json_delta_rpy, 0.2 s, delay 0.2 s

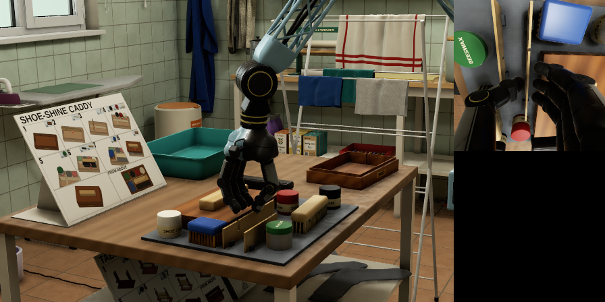R 602 285 942, 8 0 -100, 100 5 8, 12, tips 0 -20 176, 30 16 178, 0 16 178, -30 16 178. Base. Camera -200 1604 1408, 53 -82 -22, -84 -54 -2

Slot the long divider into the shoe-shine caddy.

{"arm": {"position": {"x": -0.2, "y": 0.0, "z": -4.4}, "ring": {"ring_x": 0.0, "ring_y": -1.1, "ring_z": 0.9}}}
